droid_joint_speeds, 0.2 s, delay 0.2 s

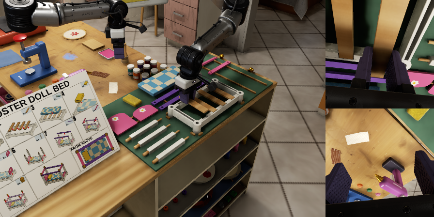R joints 86 44 -99 144 79 -85 25, 302 -151 199, 0 0 -100, 97 -26 0, 94. L joints 76 16 -96 77 79 -78 85, 571 38 93, 0 0 -100, 39 -92 0, 23. Torso joints 411. Base. Camera 1442 -395 817, -73 28 -63, 35 94 1

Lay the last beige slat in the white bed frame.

[0.00, 0.00, 0.00, 0.01, 0.00, 0.00, 0.01, 0.00, 0.00, -0.01, 0.00, -0.01, 0.00, 0.00, 0.00, 1.00, 0.000, 0.000, 0.000, 0.00]
